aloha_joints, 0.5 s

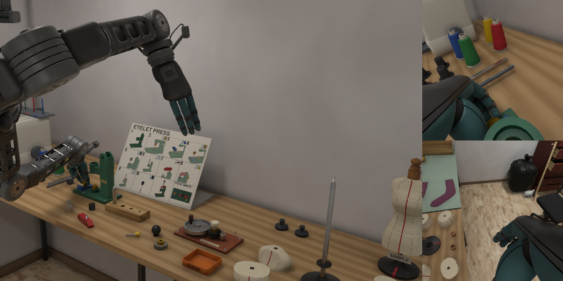R joints 122 11 -99 78 -85 97 -34, 579 12 526, 25 40 -88, 28 -90 -33, 96, tips 15 -12 123, 21 106 124, 4 106 125, -13 107 122. L joints -9 13 64 93 -9 -73 74, 170 771 49, 30 11 -95, 61 -79 10, 28, tips 15 -25 124, 24 -68 125, 6 -69 126, -10 -40 65. Torso joints 415. Base. Camera 543 -1082 784, 8 96 -28, 100 -8 3
[-0.164, 0.222, 1.121, 1.620, -0.158, -1.282, 1.292, 0.30, 0.015, -0.025, 0.124, 0.024, -0.068, 0.125, 0.006, -0.069, 0.126, -0.010, -0.040, 0.065, 2.121, 0.196, -1.721, 1.364, -1.482, 1.694, -0.591, 1.00, 0.015, -0.012, 0.123, 0.021, 0.106, 0.124, 0.004, 0.106, 0.125, -0.013, 0.107, 0.122, 0.415, 0.000, 0.000, 0.000]

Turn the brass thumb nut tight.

[-0.159, 0.224, 1.114, 1.612, -0.171, -1.287, 1.300, 0.20, 0.015, -0.029, 0.124, 0.024, -0.063, 0.125, 0.006, -0.063, 0.125, -0.010, -0.040, 0.066, 2.121, 0.196, -1.720, 1.364, -1.481, 1.694, -0.592, 1.00, 0.015, -0.012, 0.123, 0.021, 0.106, 0.124, 0.004, 0.106, 0.125, -0.013, 0.107, 0.122, 0.415, 0.000, 0.000, 0.000]
